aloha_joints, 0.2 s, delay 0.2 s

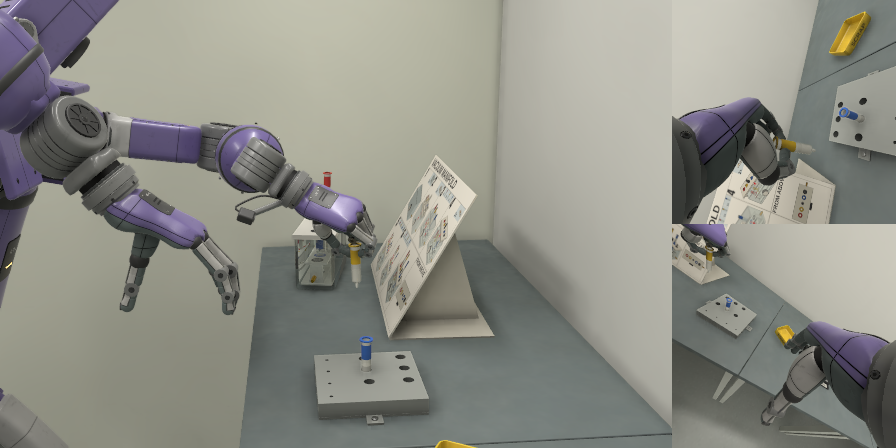R joints 37 147 -29 143 71 -12 68, 362 -323 240, 0 0 -100, 100 0 0, 96, tips 15 -12 123, 21 106 124, 4 106 125, -13 107 122. L joints 105 24 -84 104 27 -74 35, 604 -5 185, 46 30 -83, -74 65 -18, 4, tips 18 -32 106, 19 -58 108, 6 -43 68, -10 -41 60. Torso joints 418. Base. Camera 504 -1114 537, 5 96 -26, 100 -6 -2
[1.841, 0.418, -1.465, 1.808, 0.467, -1.293, 0.615, 0.04, 0.018, -0.032, 0.106, 0.019, -0.058, 0.108, 0.006, -0.043, 0.068, -0.010, -0.041, 0.060, 0.642, 2.560, -0.510, 2.502, 1.239, -0.213, 1.180, 1.00, 0.015, -0.012, 0.123, 0.021, 0.106, 0.124, 0.004, 0.106, 0.125, -0.013, 0.107, 0.122, 0.418, 0.000, 0.000, 0.000]

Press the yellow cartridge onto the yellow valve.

[1.850, 0.741, -1.429, 1.980, 0.575, -1.154, 0.489, 0.01, 0.018, -0.032, 0.105, 0.019, -0.055, 0.107, 0.006, -0.044, 0.067, -0.010, -0.041, 0.060, 0.643, 2.562, -0.508, 2.503, 1.241, -0.214, 1.180, 1.00, 0.015, -0.012, 0.123, 0.021, 0.106, 0.124, 0.004, 0.106, 0.125, -0.013, 0.107, 0.122, 0.418, 0.000, 0.000, 0.000]
